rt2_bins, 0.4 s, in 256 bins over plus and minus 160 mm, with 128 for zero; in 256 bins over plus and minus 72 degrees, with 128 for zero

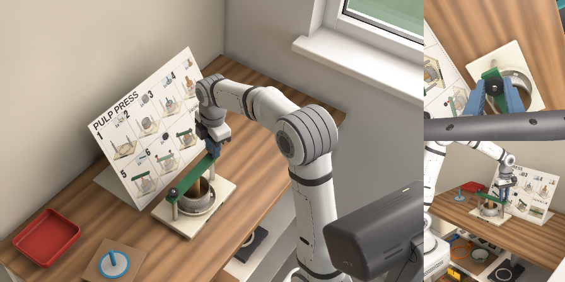R 507 -179 950, -1 0 -100, -94 35 1, 25. Base. Camera -70 598 2061, 40 -54 -74, -80 -60 1

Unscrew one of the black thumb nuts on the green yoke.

0 128 128 128 128 128 219 218 128 128 128
